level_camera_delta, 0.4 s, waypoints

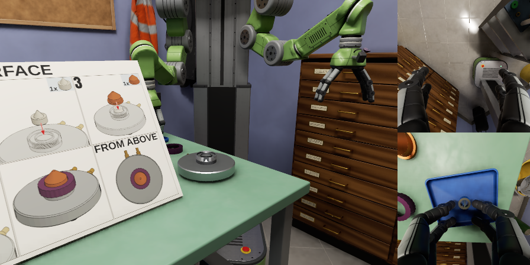R -169 245 884, 0 100 0, -70 0 71, 30, tips 18 -23 147, 18 23 147, -18 23 147, -18 -23 146. L 455 125 864, 0 100 0, -99 0 10, 126, tips 18 74 147, 18 -74 147, -18 -74 147, -18 74 147. Base. Camera 270, 0 26 96, 100 1 0

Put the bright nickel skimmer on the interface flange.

R500502500500499500491t500504500i500496500m500493500r500507500 L499500500 B500500501
